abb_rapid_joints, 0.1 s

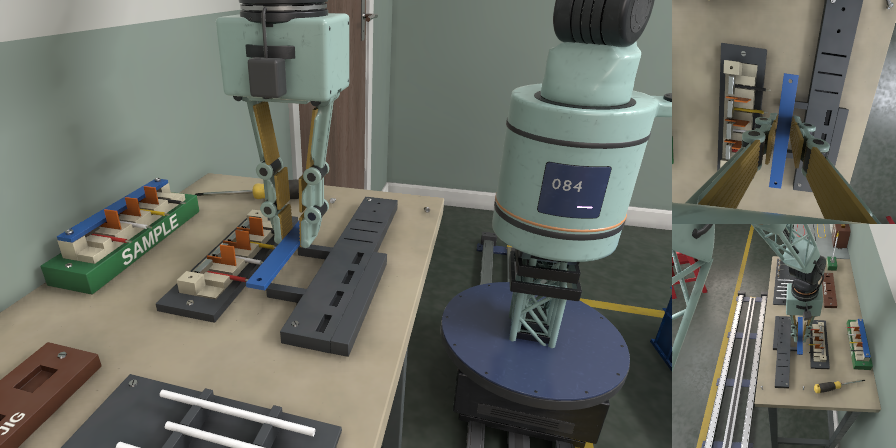R joints 32 39 104 0 36 -31, 675 -410 62, 0 -1 -100, 2 100 -1, 21. Torso joints 66. Base. Camera 1170 -202 336, -85 -27 -46, -29 96 -2
MoveAbsJ [32.4,39.1,104.1,-0.4,36.3,-31.2], vmax, fine, tool0;
g_MoveTo 21.1;
Set_torso [66.3];
Set_base [0.0,0.0,0.0];

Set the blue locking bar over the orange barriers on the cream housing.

MoveAbsJ [35.3,39.3,100.4,0.0,40.3,-34.4], vmax, fine, tool0;
g_MoveTo 16.5;
Set_base [0.1,0.1,0.0];
